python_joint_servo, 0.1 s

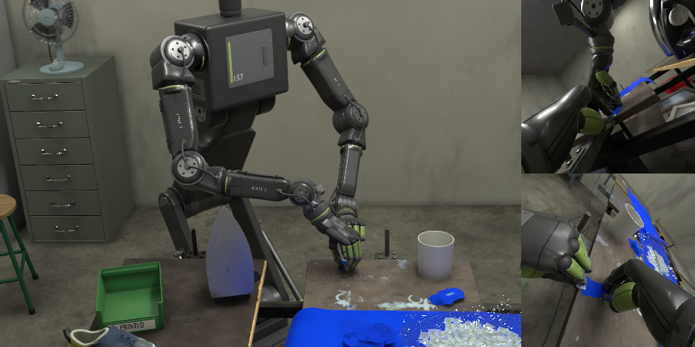R joints 31 17 -54 75 21 -47 14, 519 -53 15, 6 -6 -100, 84 54 1, 5, tips 15 37 124, 21 57 125, 4 56 125, -13 57 122, -28 59 109. L joints 27 20 -83 59 -116 -40 162, 476 -6 6, 59 -49 -64, -50 40 -77, 0, tips 15 -43 125, 16 -56 126, 6 -44 71, -10 -40 63, -22 -39 57. Torso joints 463. Camera 1731 -1233 943, -74 56 -37, 62 78 -6
right.servo_j([0.534, 0.300, -0.944, 1.310, 0.365, -0.816, 0.251])
right.gripper.move(0.005)
right.move_thumb(0.015, 0.037, 0.124)
right.move_index(0.021, 0.057, 0.125)
right.move_middle(0.004, 0.056, 0.125)
right.move_ring(-0.013, 0.057, 0.122)
right.move_little(-0.028, 0.059, 0.109)
left.servo_j([0.475, 0.351, -1.452, 1.029, -2.024, -0.696, 2.827])
left.gripper.move(0.000)
left.move_thumb(0.015, -0.043, 0.125)
left.move_index(0.016, -0.056, 0.126)
left.move_middle(0.006, -0.044, 0.071)
left.move_ring(-0.010, -0.040, 0.063)
left.move_little(-0.022, -0.039, 0.057)
torso.move(0.463)

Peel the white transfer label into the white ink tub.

right.servo_j([0.528, 0.300, -0.945, 1.304, 0.362, -0.809, 0.251])
right.gripper.move(0.009)
right.move_thumb(0.017, 0.033, 0.125)
right.move_index(0.021, 0.056, 0.125)
left.servo_j([0.441, 0.411, -1.390, 1.169, -1.962, -0.628, 2.710])
left.move_thumb(0.016, -0.050, 0.122)
left.move_index(0.018, -0.045, 0.123)
left.move_middle(0.006, -0.044, 0.070)
left.move_ring(-0.010, -0.041, 0.062)
left.move_little(-0.021, -0.039, 0.057)
